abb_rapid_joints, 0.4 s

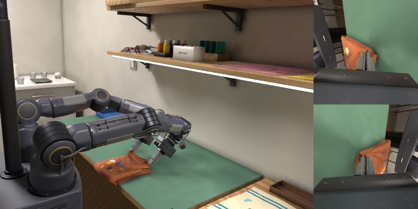R joints 0 87 27 29 -29 115 -69, 520 -86 44, -72 6 -70, -70 -6 71, 4. L joints -1 87 25 29 -28 115 -70, 520 83 43, -72 -6 -69, 70 -6 -72, 3. Torso joints 523. Base. Camera -178 -1040 615, 58 78 -24, 81 -59 4
T_ROB_R: MoveAbsJ [-0.2,86.8,26.5,29.3,-29.3,114.5,-69.4], vmax, fine, tool0;
T_ROB_R: g_MoveTo 4.1;
T_ROB_L: MoveAbsJ [-1.0,87.2,25.1,28.7,-27.9,114.6,-69.8], vmax, fine, tool0;
T_ROB_L: g_MoveTo 2.7;
Set_torso [523.0];
Set_base [0.0,0.0,0.0];

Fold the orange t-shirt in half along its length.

T_ROB_R: MoveAbsJ [0.0,86.2,26.4,30.3,-29.8,112.3,-69.8], vmax, fine, tool0;
T_ROB_R: g_MoveTo 19.1;
T_ROB_L: MoveAbsJ [-0.7,86.6,25.0,29.5,-28.4,112.7,-70.3], vmax, fine, tool0;
T_ROB_L: g_MoveTo 17.7;
